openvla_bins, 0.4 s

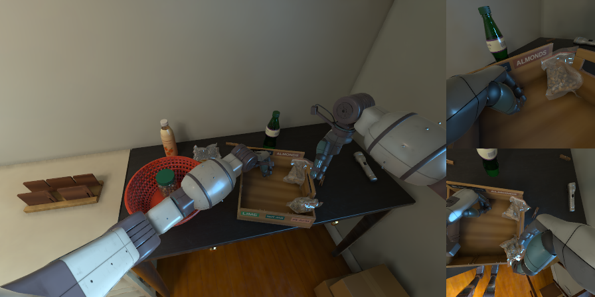R 328 89 727, -40 91 9, 46 11 88, 65, tips 22 25 153, 29 90 155, 6 130 154. L 209 119 963, 35 74 58, -31 68 -67, 0, tips 22 -62 150, 32 -70 155, 7 -50 146. Base. Head 12 44. Camera 1528, 0 -72 -69

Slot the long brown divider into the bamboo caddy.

141 124 127 146 169 164 128 128 134 128 128 125 129 128 122 128 128 128 128 128 128 128 0 128 128 128 128 128 128 128 128 128 128 128 128 128 128
